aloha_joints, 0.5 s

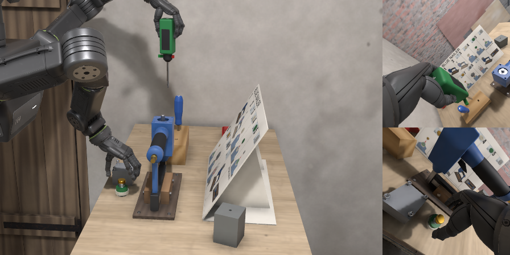R joints 114 6 -131 130 50 -69 136, 390 -10 864, 0 0 -100, 100 1 0, 63, tips 13 1 105, 18 77 106, 3 77 105, -11 77 102, -23 76 91. L joints 148 60 -115 103 105 -77 32, 485 267 1216, 0 -5 -100, -99 17 0, 36, tips 13 -17 104, 18 -65 106, 3 -66 105, -10 -59 102, -23 -61 92. Torso joints 678. Base. Camera 661 -1251 1463, -6 94 -34, 100 7 2
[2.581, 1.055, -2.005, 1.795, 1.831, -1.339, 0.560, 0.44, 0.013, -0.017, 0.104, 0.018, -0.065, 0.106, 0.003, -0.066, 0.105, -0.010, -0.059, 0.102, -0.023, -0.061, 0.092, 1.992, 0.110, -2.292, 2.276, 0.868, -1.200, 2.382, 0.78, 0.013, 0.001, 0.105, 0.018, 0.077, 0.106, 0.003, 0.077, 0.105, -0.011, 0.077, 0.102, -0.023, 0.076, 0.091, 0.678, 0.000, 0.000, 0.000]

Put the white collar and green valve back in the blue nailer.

[2.583, 1.055, -2.005, 1.796, 1.832, -1.340, 0.560, 0.26, 0.017, -0.055, 0.088, 0.017, -0.041, 0.099, 0.004, -0.051, 0.100, -0.010, -0.057, 0.102, -0.023, -0.061, 0.092, 1.838, 0.108, -2.324, 2.218, 0.746, -1.255, 2.393, 0.62, 0.012, 0.007, 0.105, 0.018, 0.071, 0.106, 0.003, 0.067, 0.105, -0.011, 0.067, 0.102, -0.023, 0.070, 0.091, 0.679, 0.000, 0.000, 0.000]
